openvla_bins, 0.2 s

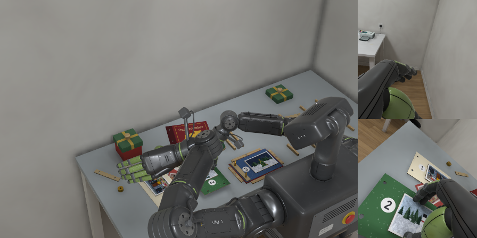R 99 196 1960, 1 76 64, -89 30 -35, 57, tips 14 12 124, 24 83 126, 7 86 125, -10 43 56, -22 42 51. L -118 118 1471, -60 16 78, 73 -30 62, 96, tips 15 12 123, 21 -106 124, 4 -106 125, -13 -107 122, -28 -104 102. Base. Camera 2250, 0 -77 -64

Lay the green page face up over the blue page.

130 117 120 128 131 130 113 128 128 128 128 128 128 128 128 128 128 128 128 128 128 128 128 128 128 128 128 128 255 128 128 128 128 128 128 128 128 128 128 128 128 128 128 128 128 128 128
